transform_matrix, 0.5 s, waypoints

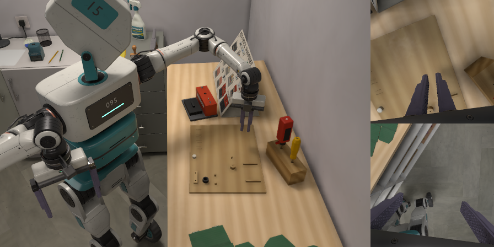R 329 -312 301, 0 0 -100, -36 -93 0, 128. L 426 453 111, 0 0 -100, 90 44 0, 16. Base. Camera 979 -573 1094, -50 58 -64, 77 64 -3
right matrix: 0.932 -0.362 0.003 0.329 -0.362 -0.932 0.002 -0.312 0.002 -0.003 -1.000 0.301; gripper: 0.128
left matrix: -0.441 0.897 -0.003 0.426 0.897 0.441 0.001 0.453 0.003 -0.002 -1.000 0.111; gripper: 0.016
base: 0.000 0.000 0.000

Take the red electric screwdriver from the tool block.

right matrix: 0.932 -0.361 0.001 0.330 -0.361 -0.932 0.000 -0.310 0.001 0.000 -1.000 0.301
left matrix: -0.442 0.897 0.001 0.424 0.897 0.442 0.003 0.455 0.002 0.002 -1.000 0.111
base: 0.000 0.000 -0.049
